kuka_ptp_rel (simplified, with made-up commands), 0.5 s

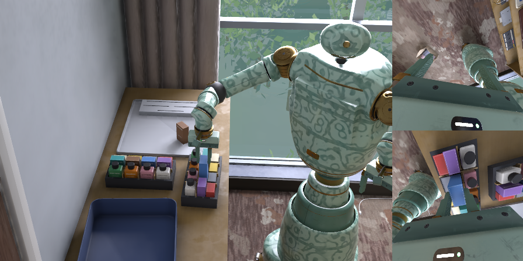R joints 66 35 -52 92 118 -139 55, 522 -228 153, 0 0 -100, 68 -73 0, 30. L joints 37 99 -28 143 128 -102 80, 284 358 217, 0 0 -100, 0 -100 0, 110. Torso joints 326. Base. Camera 1547 914 1352, -54 -62 -57, -76 65 0

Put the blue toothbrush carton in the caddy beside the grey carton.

R: PTP_REL {A1 -1.33, A2 -0.42, A3 0.36, A4 -0.18, A5 -2.00, A6 1.05, A7 -1.09}
R: GRIP(27.4)
L: PTP_REL {A1 0.02, A2 0.04, A3 -0.04, A4 0.00, A5 -0.02, A6 0.05, A7 -0.05}
